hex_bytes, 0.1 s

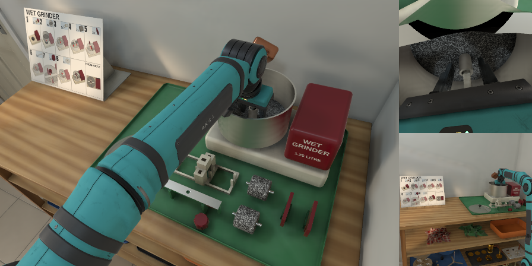R 99 545 550, 18 94 28, -84 0 54, 50. Base. Camera 667, -8 75 66, 99 10 0

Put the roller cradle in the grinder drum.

7D98047988008008008BF800800800
